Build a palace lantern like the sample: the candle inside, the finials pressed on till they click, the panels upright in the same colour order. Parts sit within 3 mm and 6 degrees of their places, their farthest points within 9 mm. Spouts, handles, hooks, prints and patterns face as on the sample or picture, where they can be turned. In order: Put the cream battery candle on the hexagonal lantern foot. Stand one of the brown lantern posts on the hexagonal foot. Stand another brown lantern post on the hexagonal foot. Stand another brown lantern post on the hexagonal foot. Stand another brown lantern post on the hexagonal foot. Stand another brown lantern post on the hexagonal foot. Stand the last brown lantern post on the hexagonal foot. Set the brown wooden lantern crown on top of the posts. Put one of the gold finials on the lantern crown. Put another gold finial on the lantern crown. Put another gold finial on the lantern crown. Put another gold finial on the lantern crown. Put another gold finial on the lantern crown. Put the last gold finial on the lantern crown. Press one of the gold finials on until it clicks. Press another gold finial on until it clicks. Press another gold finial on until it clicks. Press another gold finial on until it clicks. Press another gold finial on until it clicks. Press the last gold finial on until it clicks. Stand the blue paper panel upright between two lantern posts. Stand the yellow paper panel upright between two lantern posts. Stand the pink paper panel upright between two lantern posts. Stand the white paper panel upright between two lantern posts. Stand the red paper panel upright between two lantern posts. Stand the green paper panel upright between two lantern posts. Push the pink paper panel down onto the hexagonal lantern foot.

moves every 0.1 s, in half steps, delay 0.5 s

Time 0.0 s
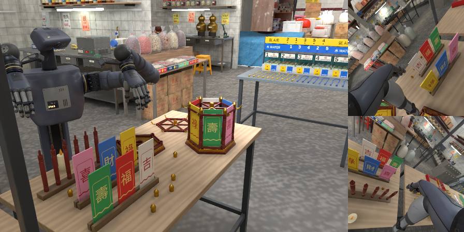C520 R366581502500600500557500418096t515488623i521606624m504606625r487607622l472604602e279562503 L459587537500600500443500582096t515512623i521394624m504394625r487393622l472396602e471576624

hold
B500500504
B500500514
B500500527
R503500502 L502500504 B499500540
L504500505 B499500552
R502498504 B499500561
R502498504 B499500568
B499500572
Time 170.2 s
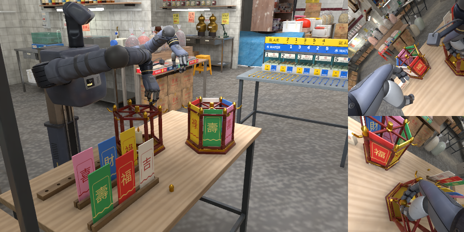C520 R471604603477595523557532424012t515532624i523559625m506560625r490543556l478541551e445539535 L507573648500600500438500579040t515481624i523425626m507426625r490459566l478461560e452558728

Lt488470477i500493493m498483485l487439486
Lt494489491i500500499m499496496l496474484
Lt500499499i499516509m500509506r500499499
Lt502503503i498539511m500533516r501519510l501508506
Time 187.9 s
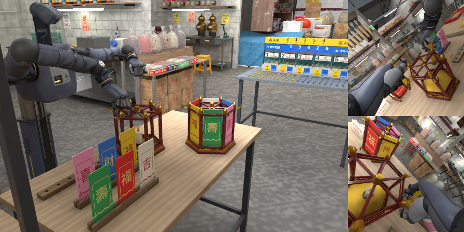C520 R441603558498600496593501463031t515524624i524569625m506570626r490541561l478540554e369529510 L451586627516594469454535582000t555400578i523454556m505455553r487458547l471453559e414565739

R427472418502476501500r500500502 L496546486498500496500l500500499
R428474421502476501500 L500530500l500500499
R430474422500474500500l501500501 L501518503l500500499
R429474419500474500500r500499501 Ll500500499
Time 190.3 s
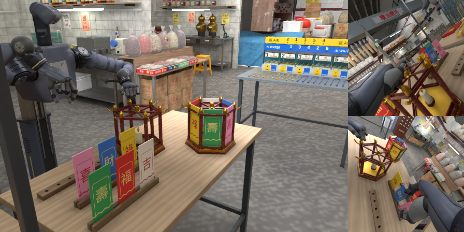C520 R398573508500600500599500514031t515524624i523570625m506570626r490540566l479540559e301552491 L445608602522583449468556576000t555400578i523453556m505455553r488458546l471454553e422586726

hold
Ll500500499
hold
hold
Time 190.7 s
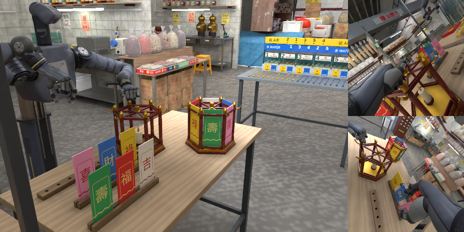C520 R398573508500600500599500514031t515524624i523570625m506570626r490540566l479540559e301552491 L445611602523582448469557576000t555400578i523453556m505455554r488458546l471455552e421588726

L504514500l500500499
L504494498m500498498
L493478480499500502500
L475466460l500499499
L455474439e531530435
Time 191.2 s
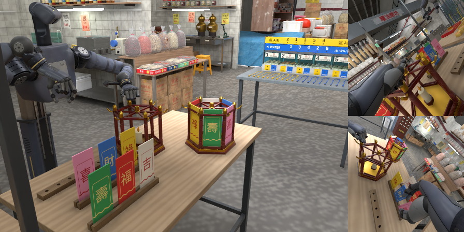C520 R397573508500600500599500514031t515524624i523570625m506570626r490540566l479540559e301552491 L445611602523582448469557576000t555400578i523453557m505455554r488458546l471455552e421588726

L444490421e532546412
L445500419l499500499e526550404
L454504432
L470518460
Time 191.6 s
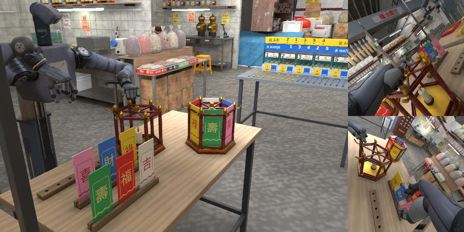C520 R398573508500600500599500514031t515524624i523570625m506570626r490540566l479540559e301552491 L445609600522583449467555577000t555400578i523453556m505455553r488458546l471456551e423588724

L486530485l500499499
L497534498
L500530500l500499499
L502530501
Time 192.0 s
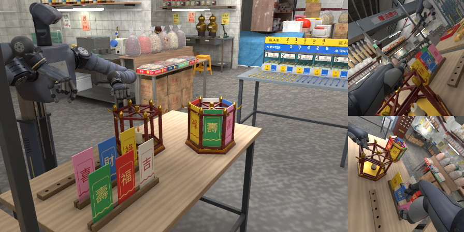C520 R398573508500600500599500514031t515524624i523570625m506570626r490540566l479540559e301553491 L434606585522583449468556576000t555400578i523453556m505455553r488458546l471456551e429596706

L504534500
Ll500499499
hold
hold
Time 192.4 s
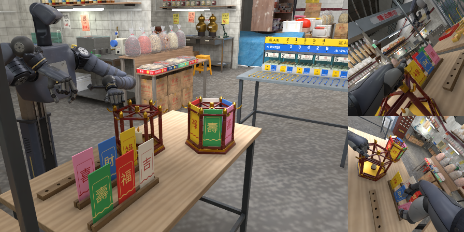C520 R398573508500600500599500514031t515524624i523570625m506570626r490540566l479540559e301552491 L430610579522583448468556576000t555400578i523453556m505455553r488458546l471456550e428603700

L505514499l500499499
L506494494
L513478478
L522466457l500499499
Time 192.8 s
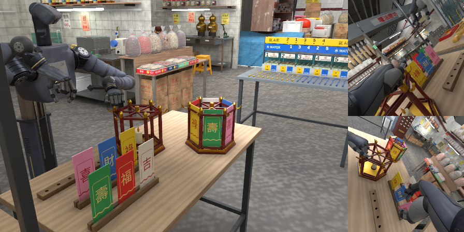C520 R397573509500600500599500514031t515524624i523570625m506570626r490540566l479540559e301552491 L430611579523582448469557576000t555400578i523453557m505455553r488458546l471456550e428603700

L530476432m500497499e526482434
L539490414
L540500415l499499499
L535504428
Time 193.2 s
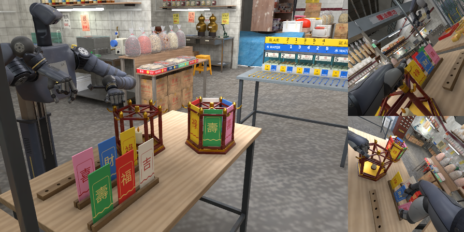C520 R398573508500600500599500514031t515524624i523570625m506570626r490540566l479540559e301553491 L431610578522583449467555577000t555400578i523453556m505455553r488458546l471456549e429602699

L521516456
L507530483l500499499
L504536498
L503532502
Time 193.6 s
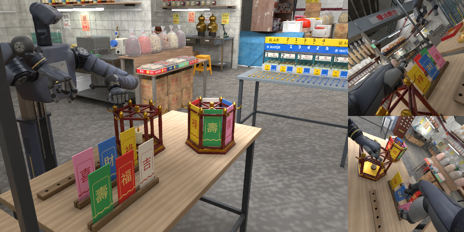C520 R398573508500600500599500514031t515524624i523570625m506570626r490540566l479540559e301552491 L437606565522583449468556576000t555400578i523453556m505455553r488458546l471456549e434599685

L503532502l500499499
L504534500
L504534500
Ll500499499
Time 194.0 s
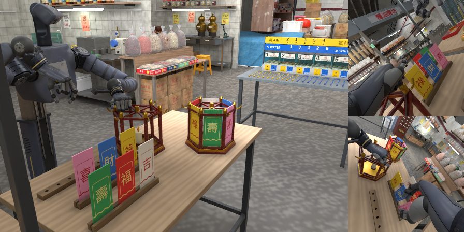C520 R398573508500600500599500514031t515524624i523570625m506570626r490540566l479540559e301552491 L442610554522583449468556576000t555400578i523453556m505455553r488458546l471456549e434600676

hold
hold
Ll500499499e504494505
Le517468507
Le524454507
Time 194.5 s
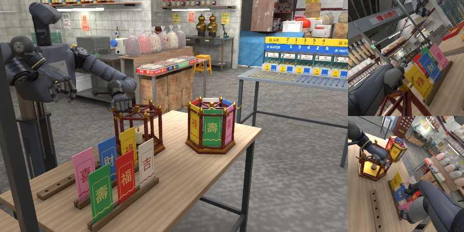C520 R398573509500600500599500514031t515524624i523570625m506570626r490540566l479540559e301552491 L442611554522582447469557576000t555400578i523453557m505455553r488458546l471456548e433602677

Ll499499499e523450504
Le521450500
Le518448497
Ll500499499e516448493
L504534500e512452491
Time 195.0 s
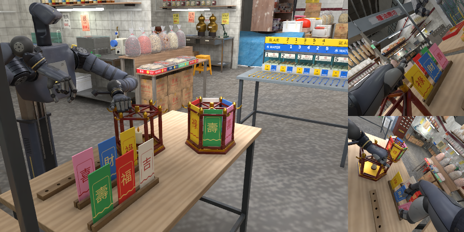C520 R398573509500600500599500514031t515524624i523570625m506570626r490540566l479540559e301552491 L442611554523582448469557576000t555400578i523453557m505455553r488458546l471457548e436597677

Le505476491
Ll500499499
L503534499
hold
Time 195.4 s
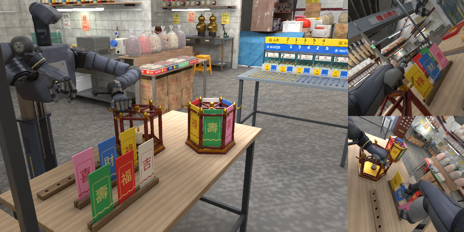C520 R397573509500600500599500514031t515524624i523570625m506570626r490540566l479540559e301552491 L442611554523582448469557576000t555400578i523453557m505455553r488458546l471457547e441582677

Ll500499499
L503530499
L503516499
L507500500l499499499
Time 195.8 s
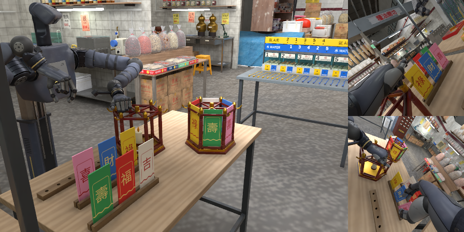C520 R397573509500600500599500514031t515524624i523570625m506570626r490540566l479540559e301552491 L442611554523582448468557576000t555400578i523453557m505455553r488458546l471457547e444572675

L517480498
L532464497
L559472497l500499499
L581490496e502474504
L591498495e502474497
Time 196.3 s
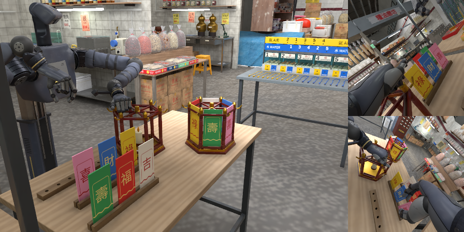C520 R398573509500600500599500514031t515524624i523570625m506570626r490540566l479540559e301553491 L442611555522583449468556577000t555400578i523453557m505455553r488458546l471457546e444572675

L585502494l500499499
L562512497
L538522499
L518526501l500499499
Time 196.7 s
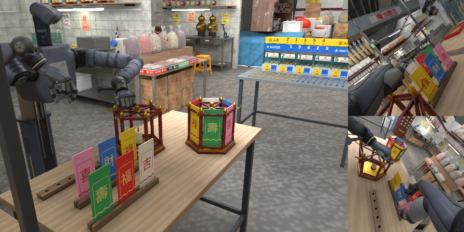C520 R398573508500600500599500514031t515524624i523570625m506570626r490540566l479540559e301552491 L450606554522583449468556576000t555400578i523453556m505455553r488458546l470457546e444567676

L506528501
L500528500
L500532500
L503536499
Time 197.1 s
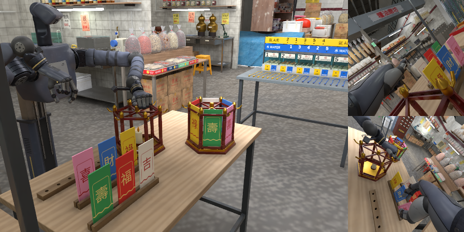C520 R398573508500600500599500514031t515524624i523570625m506570626r490540566l479540559e301552491 L467607553522583449468556576000t555400578i523453556m505455553r488458546l471457545e445563675

L503538499
L503538499
hold
R506502497
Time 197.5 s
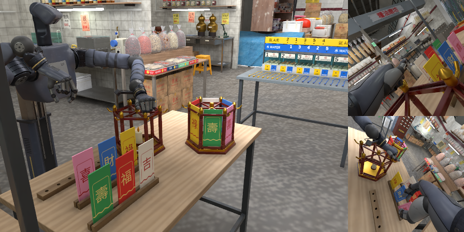C520 R398573508500600500599500514031t515524624i523570625m506570626r490540566l479540559e301552491 L470610553522582448468557576000t555400578i523453556m505455553r488458546l471457545e444568674

hold
L503534499
L503520499
L504502500
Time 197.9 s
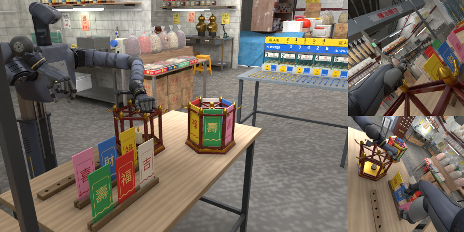C520 R397573509500600500599500514031t515524624i523570625m506570626r490540566l479540559e301552491 L470611553523582448468557576000t555400578i523453557m505455553r488458546l471457545e444568674

L509482508
L516464521
L529468549
L542488571
L550500577
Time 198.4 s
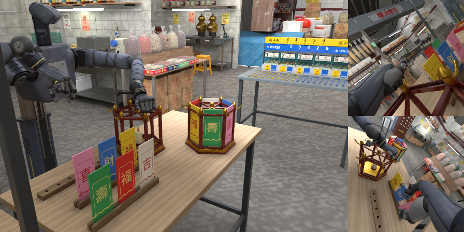C520 R397573509500600500599500514031t515524624i523570625m506570626r490540566l479540559e301552491 L470611553522583448468556576000t555400578i523453557m505455553r488458546l471457545e444567674

L548504572
L538512554
L524518535
L511526518
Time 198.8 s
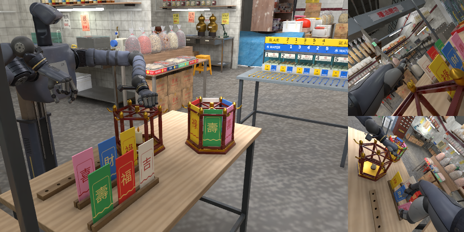C520 R398573508500600500599500514031t515524624i523570625m506570626r490540566l479540559e301552491 L474606558522583449468556576000t555400578i523453556m505455553r488458546l471457545e445562679

L503530506
L502528501
L503530499
L503536499
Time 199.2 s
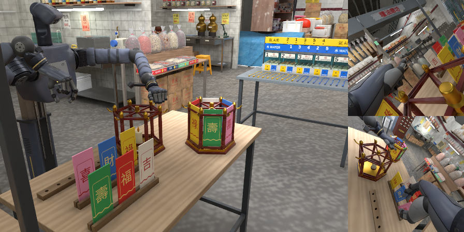C520 R398573508500600500599500514031t515524624i523570625m506570626r490540566l479540559e301552491 L483606574522583448468556576000t555400578i523453556m505455553r488458546l471457545e443560691

L503538499
hold
hold
L503518499
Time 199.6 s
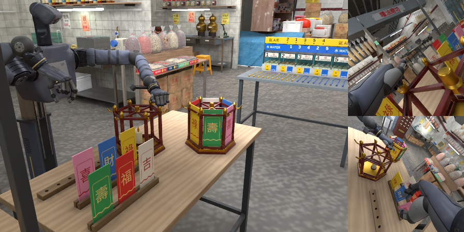C520 R398573508500600500599500514031t515524624i523570625m506570626r490540566l479540559e301552491 L485610576522583448468556576000t555400578i523453556m505455553r488458546l471457545e443563692

L502498501
L495480513
L483466534
L464470567
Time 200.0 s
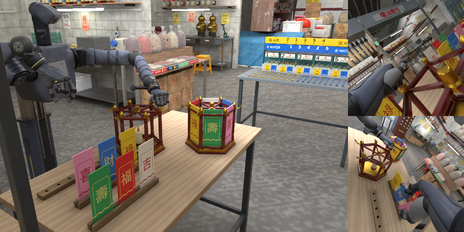C520 R397573509500600500599500514031t515524624i523570625m506570626r490540566l479540559e301552491 L485611576523582448468557576000t555400578i523453557m505455553r488458546l471457545e443564692

L452488587
L455498589e467498589
L463506576e467498573
L476518546e476510546
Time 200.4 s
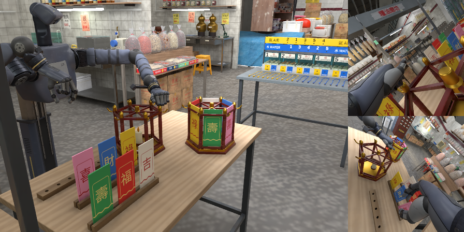C520 R399573508500600500599500514031t515524624i523570625m506570626r490540566l479540559e301552491 L485609577522583449467555577000t555400578i523453556m505455553r488458546l471457545e443561693

L489532519
L497534505
L502532501
L503530502
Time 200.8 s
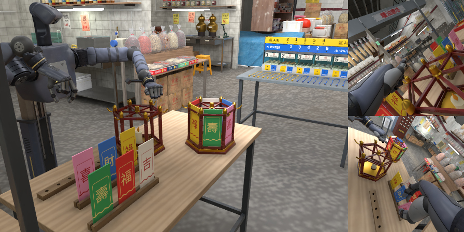C520 R398573509500600500599500514031t515524624i523570625m506570626r490540566l479540559e301552491 L476605594523583448468556576000t555400578i523453556m505455553r488458546l471457545e437559711

L503534502
hold
hold
hold
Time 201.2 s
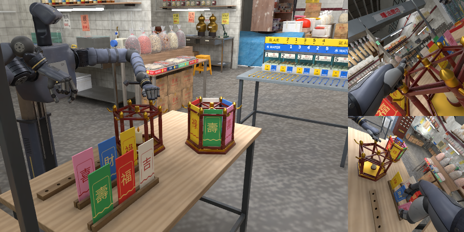C520 R398573508500600500599500514031t515524624i523570625m506570626r490540566l479540559e301552491 L472610600522583448468556576000t555400578i523453556m505455553r488458546l471457545e433563717

hold
R515506497500506500500t500501500m500499500 L504516500i500499497m500498496r500498498
R529512494500512500500 L504494500t502501500i500501505m500501506r500502507l500502506
R543518490500518500500 L505462503t506503501i500496523m500496528r501498528l501500522
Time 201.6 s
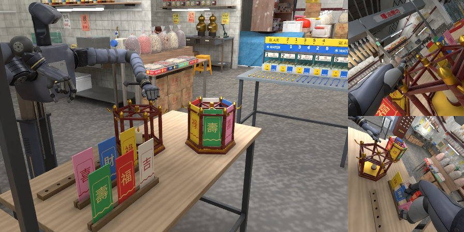C520 R397573508500600500599500514031t515524624i523570625m506570626r490540566l479540559e301552491 L472611600523582448468557576000t555400578i523453556m505455553r488458546l471457545e433564717

R548520489499524497500e527476497 L500430512502498501500t509504502i500486535m500483544r500484545l500491532
R548522489499528497500e530474496 L492426534509496505500r500483536l499487528
R546522488499528497500e534474497 L488438556514494508500i500489514m500483518r499483520l499489514e466386522
R540522491499524497500 L490458557512494507500i500493506m500491506r500492506l499495505
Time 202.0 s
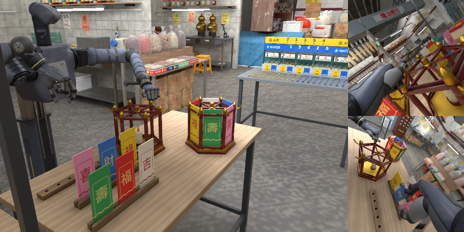C520 R398573508500600500599500513031t515524624i523570625m506570626r490540566l479540559e301552491 L472611600522583448468556576000t555400578i523453556m505455553r488458546l471457545e433563717

R531514495499516497500 L494478543510496506500i500496503r500496503l499497502
R524510495499512497500 L498488531509496505500
R520510493499510497500 L498488527507496504500e480456502
R517510494498510499500 L494488527507496504500e478462506
